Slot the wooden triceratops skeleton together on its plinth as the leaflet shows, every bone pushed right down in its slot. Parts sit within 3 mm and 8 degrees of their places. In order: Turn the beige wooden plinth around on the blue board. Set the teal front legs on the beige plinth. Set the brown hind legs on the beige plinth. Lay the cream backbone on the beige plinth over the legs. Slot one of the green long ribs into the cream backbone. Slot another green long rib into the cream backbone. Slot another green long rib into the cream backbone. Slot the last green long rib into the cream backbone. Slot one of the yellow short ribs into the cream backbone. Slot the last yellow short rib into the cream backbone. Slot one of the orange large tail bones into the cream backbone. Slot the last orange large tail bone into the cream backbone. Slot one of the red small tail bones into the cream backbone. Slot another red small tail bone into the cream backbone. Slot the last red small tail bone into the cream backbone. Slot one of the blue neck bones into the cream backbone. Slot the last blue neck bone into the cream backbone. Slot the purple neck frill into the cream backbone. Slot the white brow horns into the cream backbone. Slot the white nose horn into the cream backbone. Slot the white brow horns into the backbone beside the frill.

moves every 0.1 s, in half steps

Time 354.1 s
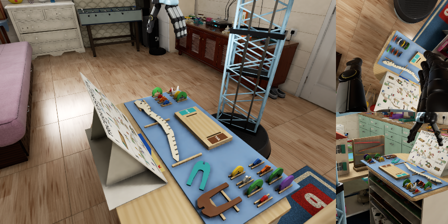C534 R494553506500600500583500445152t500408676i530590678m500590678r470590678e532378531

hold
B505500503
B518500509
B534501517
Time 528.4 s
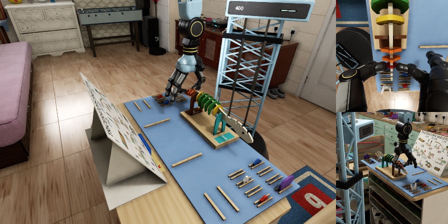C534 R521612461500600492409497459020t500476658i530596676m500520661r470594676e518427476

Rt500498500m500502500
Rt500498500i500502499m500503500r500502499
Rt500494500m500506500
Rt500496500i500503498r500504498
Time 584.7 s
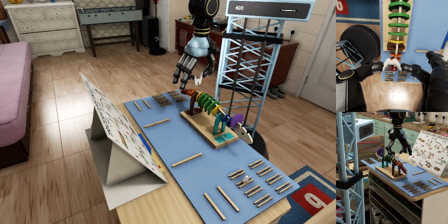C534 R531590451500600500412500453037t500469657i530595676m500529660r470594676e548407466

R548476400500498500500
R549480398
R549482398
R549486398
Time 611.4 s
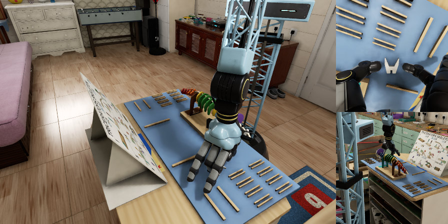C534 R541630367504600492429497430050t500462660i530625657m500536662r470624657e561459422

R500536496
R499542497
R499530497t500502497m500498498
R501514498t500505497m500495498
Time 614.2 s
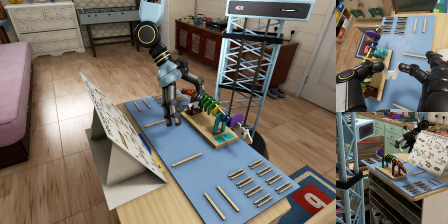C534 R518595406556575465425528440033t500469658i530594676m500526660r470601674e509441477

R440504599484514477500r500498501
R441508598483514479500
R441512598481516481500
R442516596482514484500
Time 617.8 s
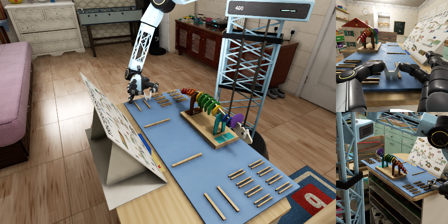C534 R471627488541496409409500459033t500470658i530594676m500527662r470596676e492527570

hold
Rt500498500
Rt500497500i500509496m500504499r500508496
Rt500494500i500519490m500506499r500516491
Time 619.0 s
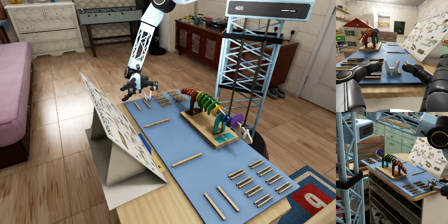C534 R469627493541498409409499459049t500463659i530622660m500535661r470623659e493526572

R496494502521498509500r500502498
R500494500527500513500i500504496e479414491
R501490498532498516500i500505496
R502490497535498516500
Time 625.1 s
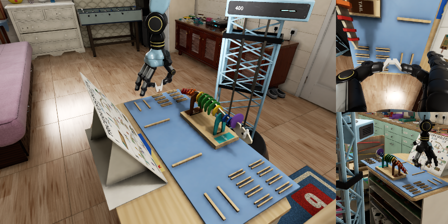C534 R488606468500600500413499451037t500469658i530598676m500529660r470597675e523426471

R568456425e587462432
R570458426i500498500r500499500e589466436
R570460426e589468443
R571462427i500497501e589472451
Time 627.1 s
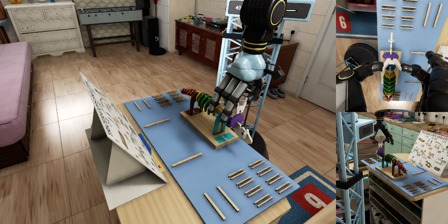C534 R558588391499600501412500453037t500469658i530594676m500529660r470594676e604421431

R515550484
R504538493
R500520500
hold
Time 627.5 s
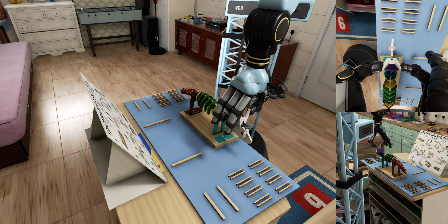C534 R560596389499600501412500453037t500469658i530594676m500529660r470594676e603427427

hold
hold
hold
hold
R500504500499502502500
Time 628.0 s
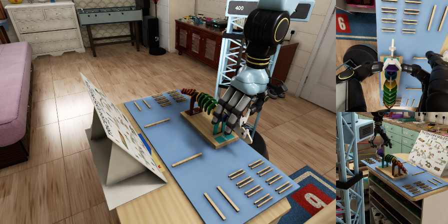C534 R560596389500600500412500453037t500469658i530594676m500529660r470594676e603427428

R500508500
R500512500
R500514500
R500518500502500501500
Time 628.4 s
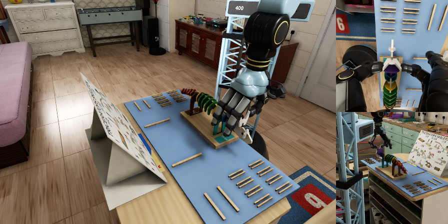C534 R559598389499600500411499454037t500469658i530594676m500529660r470594676e603428427

R502518501
R502518501
R500518500
R497518501
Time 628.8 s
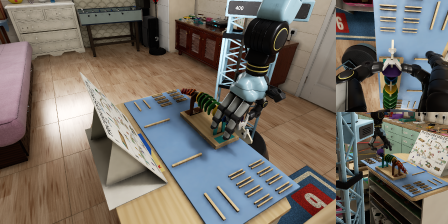C534 R560602389498600501411499454037t500469658i530594676m500529660r470594676e602431425

R500514500
R500508500
hold
hold
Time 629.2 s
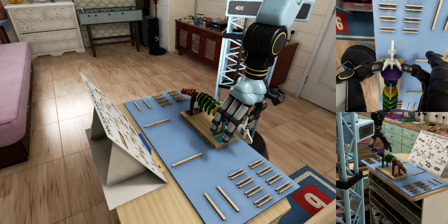C534 R560604389498600501411499454037t500469658i530594676m500529660r470594676e602432424

hold
Rt500502499m500496499
Rt500500499m500499500
Rt500499500m500501500
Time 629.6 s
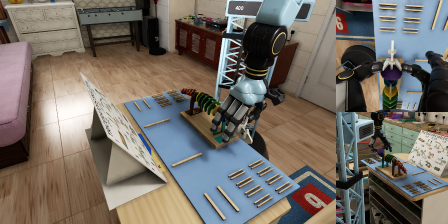C534 R560604389498600501411499454038t500468658i530594676m500530660r470594676e601432424

Rt500499500
Rt500499500m500501500
Rt500498500m500501500
Rt500495501m500504501
hold
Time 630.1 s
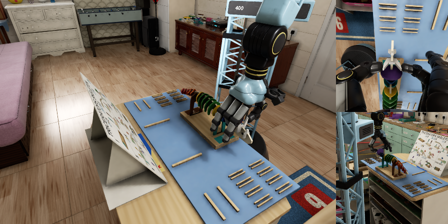C534 R560604389498600501411499454043t500466658i530594676m500532660r470594676e601432424

Rt500497501i500510495m500503500r500510495
Ri500517491m500501500r500517491
R500488500t500496505i500517491m500504505r500517491
R500468500t500493511i500516489m500507511r500516489
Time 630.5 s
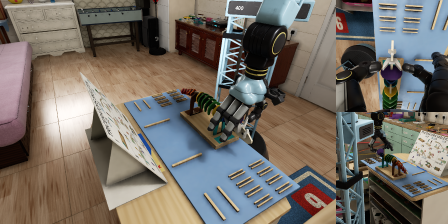C534 R560603389498600501411499454050t500462660i530609669m500536662r470609669e602432424

R503442502t500491514i500514489m500510515r500514489
R507420504i500511491m500506510r500511491
R513404506t500497506i500507494m500503505
R516398508501500498500t500498502e541430551
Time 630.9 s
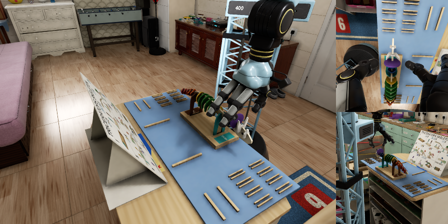C534 R561589389498600500411498454069t500453674i530623658m500546676r470623658e606421431

R520406513t500501500i500502499r500502499e541436551
R521418511501500498500t500501499e536444547
R520442510501500498500e527460536
R515472507t500499500
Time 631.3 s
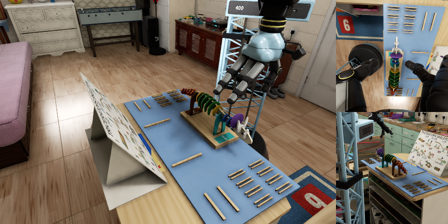C534 R565572392499600500411499454070t500453674i530625657m500546676r470625657e613409441

R510496507t500499500
hold
hold
hold
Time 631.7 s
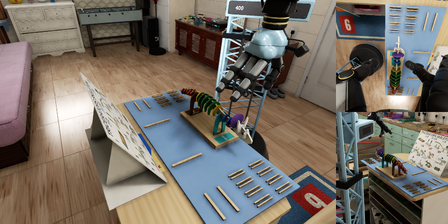C534 R566571393500600500411500454070t500452674i530625657m500546676r470625657e614409442

hold
hold
hold
hold
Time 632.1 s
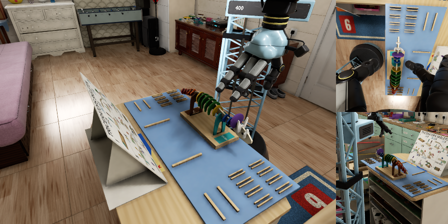C534 R566571393500600500411500454070t500452674i530625657m500546676r470625657e614409441

hold
hold
hold
hold
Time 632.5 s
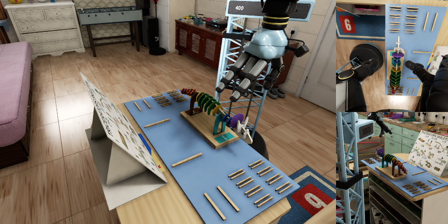C534 R566572393500600501411500454070t500452674i530625657m500546676r470625657e614409441

done
